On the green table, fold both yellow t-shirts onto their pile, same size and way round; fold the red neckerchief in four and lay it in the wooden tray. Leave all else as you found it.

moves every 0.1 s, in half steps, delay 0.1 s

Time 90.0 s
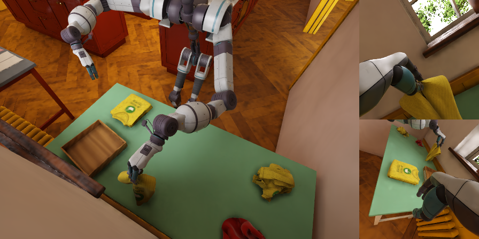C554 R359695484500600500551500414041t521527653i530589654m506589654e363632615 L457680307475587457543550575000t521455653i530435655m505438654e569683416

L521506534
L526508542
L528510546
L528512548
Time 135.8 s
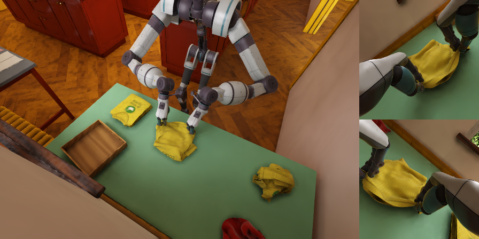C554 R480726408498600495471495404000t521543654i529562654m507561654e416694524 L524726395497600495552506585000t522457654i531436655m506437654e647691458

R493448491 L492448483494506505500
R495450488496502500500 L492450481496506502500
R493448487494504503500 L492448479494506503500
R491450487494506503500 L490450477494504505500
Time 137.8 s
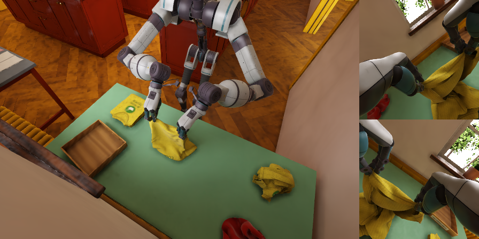C554 R468688387493599485459483410000t521543654i529562654m506561654e417676507 L507688362489599487565517574000t522457654i531436655m506437654e626681437

R500498496500500500500 L498498496
hold
hold
hold
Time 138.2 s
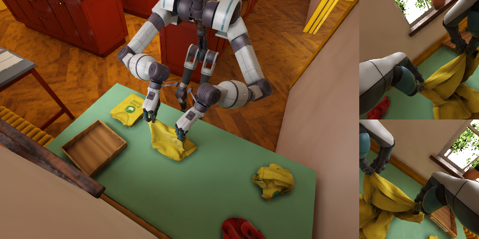C554 R467688386493599485459483410000t521543654i529562654m506561654e417676507 L507688361489598486565518574000t522457654i531436655m506437654e625681436

hold
hold
L500500500
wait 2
R495502490500502500500 L493502489500502500500
R488504481 L486504475
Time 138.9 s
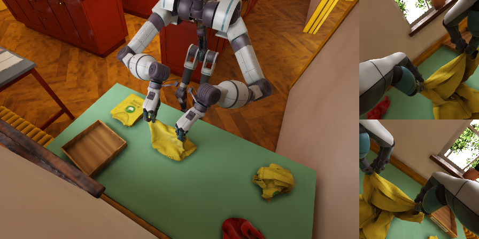C554 R467688386493599485459483410000t521543654i529562654m506561654e417676506 L507688361489598486565518574000t522457654i531436655m506437654e625681436

R479508466498502500500 L476508458500500502500
R474512458498504502500 L469510448
R472516454496504502500 L465514445498500502500
R474516454496504502500 L467516447
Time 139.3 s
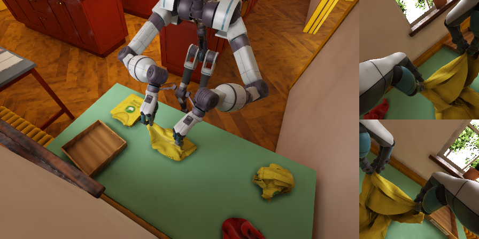C554 R463689379492598484457483411000t521543654i529562654m506561654e420675504 L501689353488598487565518574000t522457654i531436655m506437654e616681433

R472518456496504500500e509494489 L469520448496502502500
R474518458496504500500e509492489 L470520450
R474522460496504500500e511496489 L470524452
R474528460498504500500e515500487 L468524455
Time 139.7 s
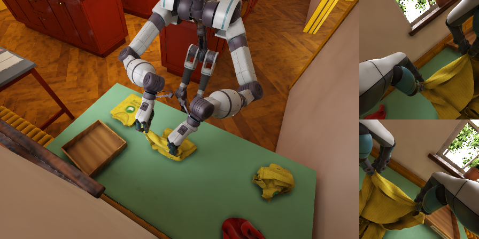C554 R458693370491598483455481413000t521543654i529562654m506561654e422674501 L495693342487598486566519573000t522457654i531436655m506437654e607681431

R472532460498506500500e515500487 L468532457
R473534462500506500500 L468534457500500500500
R475538464 L470540458
R473542466500504500500 L470542460500500500500
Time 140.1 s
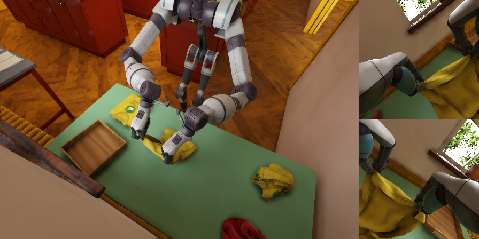C554 R453700363491598484452481414000t520543654i529562654m506561654e425674498 L489700333487598486566519573000t522457654i531436655m506437654e598681429

R473546466500504500500 L471544462500498500500
R475546468502506498500 L469548465500498498500
R475548470 L469548467500500498500
R475548470500504500500 L471548466500500498500
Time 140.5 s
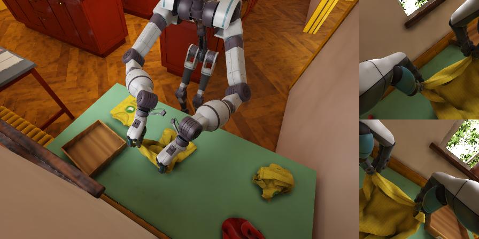C554 R447709356491599486449483416000t520543654i529562654m506561654e430674495 L483709326488598487566517574000t522457654i531436655m506437654e588681428

R475550472500504500500 L473548468502500500500
R477548472500506500500 L473550470
R478550474502504498500e525496482 L475550470500500498500
R478552474502504498500e525494482 L473552472500500498500
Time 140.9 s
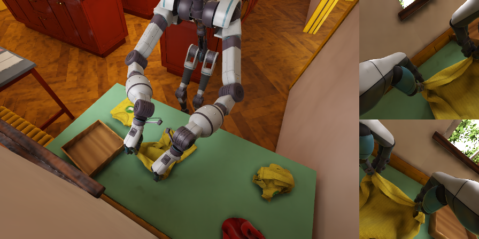C554 R443718350491599487447484417000t520543654i529562654m506561654e435675492 L477718320488599489566516573000t522457654i531436655m506437654e577679427

R476552474500504500500e528494481 L473554472
R480554478500504500500e532498481 L476554476500500498500
R482544481500504500500 L480544480500498498500
R489534487 L487534487
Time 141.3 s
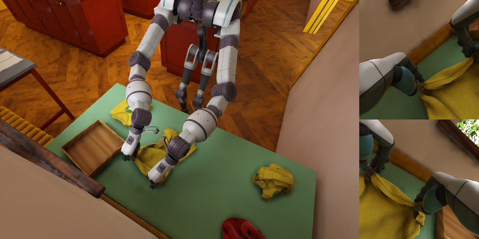C554 R438729345492599488444486418000t520543654i529562654m506561654e442673488 L472729315490599490566514573000t522457654i531436655m506437654e566676427

R493518493 L493518493
hold
R498500500500500500500
hold
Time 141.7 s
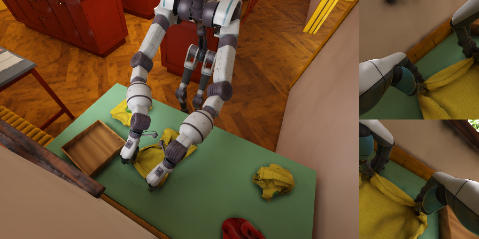C554 R437732344492599488444486419000t520543654i529562654m506561654e443673487 L471732313490599490566514574000t522457654i531436655m506437654e563676427

R500500500
hold
R500500498t502518495i500496499m500499499 L498500498t501486495i499508497m500501499
R498500496t502505497i500507500m499510500 L496500496t500497498i499495500m500491501
R495500490t501490499i500518501m500520501 L493502493t500510499i499484501m500480501
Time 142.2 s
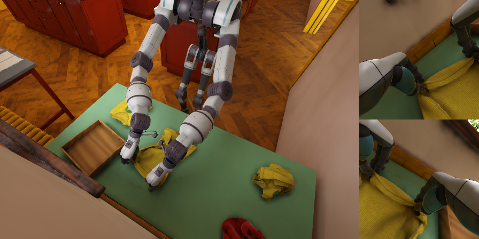C554 R437732344492599489444486418000t521544654i530563655m506562654e444673487 L471732313490599490566514574000t522457654i531436655m506436654e562675427

R491500489t501483499i500524500m500524501 L491504489t500515500i499480500m500483500
R491500485t500481500i500521500m500518501 L487502487502500498500t500517501i500482500m500485500
R491500485t500490500i500511499 L485500485t500509500i500489499m500492500
R491502485t500497500i500502499 L487500485t500503500
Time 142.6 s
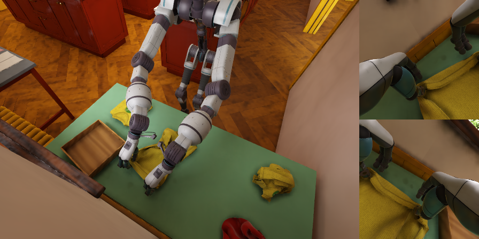C554 R435732342492599489444486418038t521529653i530588655m506586655e447670484 L469733311491599490566513574035t522471653i530415655m505416654e556671427

R489502487e513480485 L489502487
R490500483e514474481 L489500485
R486498481e518468478 L486498483498500500500
R486500481e528468477 L486498483
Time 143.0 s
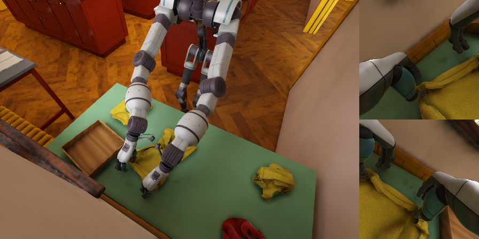C554 R433733338492599489444486418040t522528653i530588655m506588655e450665480 L467733308491599491566513574039t522472653i530412654m506413654e548665426

R486500481e534468475 L489500487
R491498487e530474479 L491500493e440436503
Le460458503
R498498498
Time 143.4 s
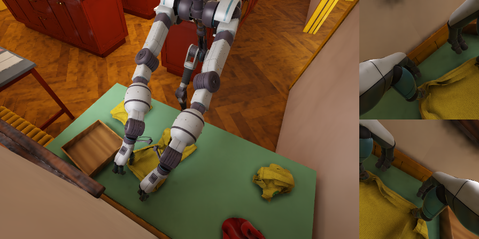C554 R431733335492599489444487418040t522528653i530588655m506588655e456660477 L465733306491599490566513574039t522472653i530412654m506413654e537654427

L500502502
hold
hold
hold
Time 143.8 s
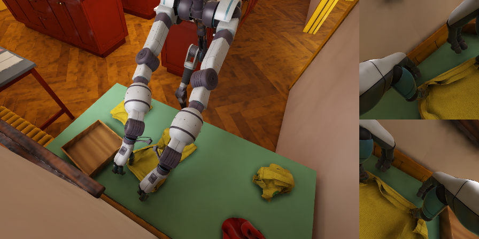C554 R431732335492599489444486418040t522528653i530588655m506588655e456660477 L465733306491599490566513574039t522472653i530412654m506413654e537654427

hold
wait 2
R502484500 L508484497
R504470502500498500500e469492509 L514470499
R507452505502498500500e451482512 L524454504502498500500
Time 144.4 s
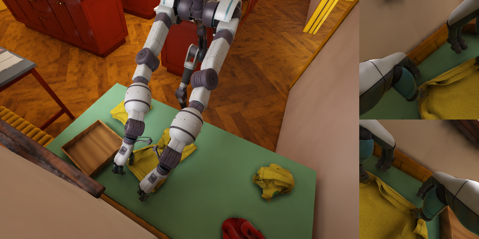C554 R431731335492599488444486418040t522528653i530588655m506588655e453660477 L465731306492599490566513574039t522472653i530412654m506413654e544659426

R515430513504496498500e435470516 L529428510502496500500
R516410519504494498500e428466520 L541412514502496498500
R518404526504492498500e430468524 L550402520502496498500
R523412530504492496500e440474523 L552410526504496500500
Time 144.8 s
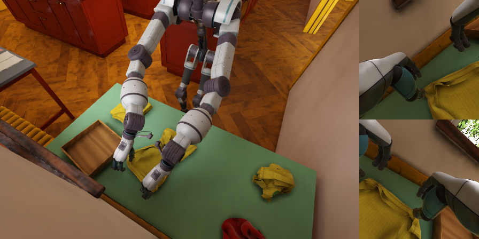C554 R434717338493599489446487417040t522528653i530588655m506588655e439654481 L472717307493599490564512576039t522472653i530412654m506413654e563665423

R523424534504494496500e446480523 L553422528506496499500
R523436534506494497500e452484522 L553438531506496497500e568512496
R523448538506494497500e458488522 L551452534506496497500e564514500
R526460542506494495500e460494524 L552462540506496497500
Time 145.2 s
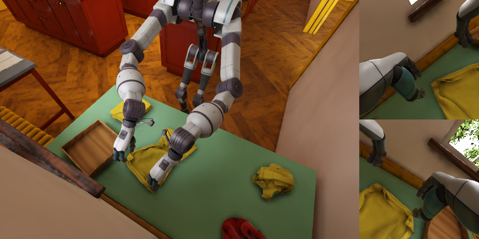C554 R438702345494599491450490414040t522528653i530588655m506588655e429651486 L482702313494600492562510578039t522472653i530412654m506413654e578668422

R526468548506494495500e460498526 L554468543
R529474554506494497500e460500528 L557472551506500497500
R531478561506494497500 L561480557506500495500
R534480567506494495500e465518533 L562478561506500495500
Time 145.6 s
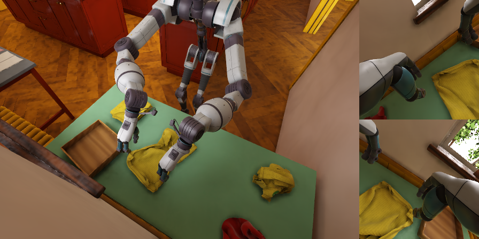C554 R444696354496600494453492412040t522528653i530588655m506588655e420652492 L493696323496600494561507579039t522472653i530412654m506413654e593671424

R537484575508494495500 L564484569508500495500
R539486579508496497500 L565486577
R540488585508496497500 L569488582508502497500
R540492585508494497500 L567492580508502497500
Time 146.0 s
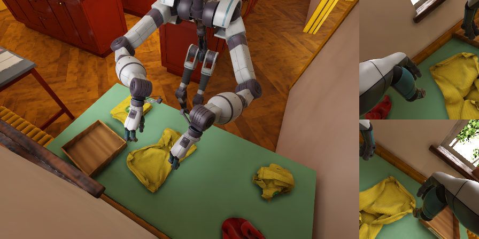C554 R451693369498600497456496410040t522528653i530588655m506588655e413656500 L506693337498600496561504579039t522472653i530412654m506413654e611674428

R532494571e469506531 L556494567
R522498550506498497500 L538498549504500498500
R510502525 L518502525504500498500
hold
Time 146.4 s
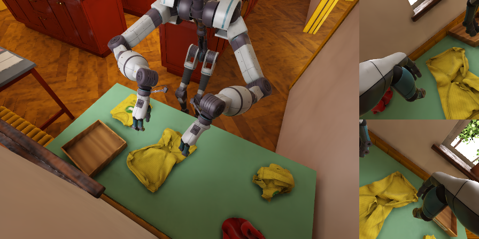C554 R457692383499600499458499409040t522528653i530588655m506588655e409657505 L516692350499600499561502579039t522472653i530412654m506413654e622675432

hold
hold
hold
hold
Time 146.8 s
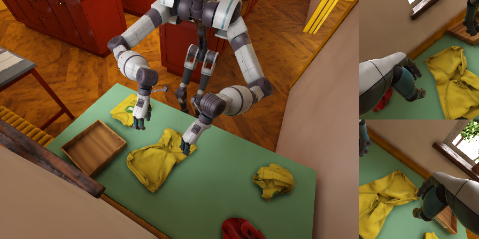C554 R457692383500600500458500409040t522528653i530588655m506588655e409657504 L516692350500600500561500579039t522472653i530412654m506413654e622675432

hold
R502498500 L500500500
hold
hold
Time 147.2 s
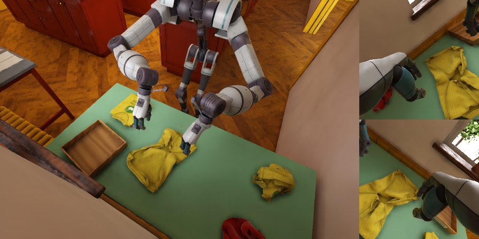C554 R457692383500600500458500409040t522528653i530588655m506588655e409657504 L516692350500600500561500579039t522472653i530412654m506413654e622675432

hold
R502502500500492500500t500501500m500499500
R504506502498486500500t500505500i500498500m500498500
R506512501498478500500t500502500i500499500 L500500500
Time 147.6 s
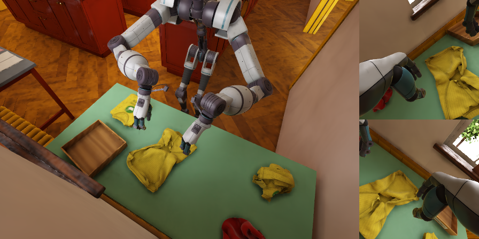C554 R458692383500600500462500407038t522529653i530587655m506587655e408657505 L516692350500600500561500579039t522472653i530412654m506413654e622675432

R508514503500472500500t500503500i500498500
R510516501500468500500t500499500
R512516501500466500500
R514518501500466498500
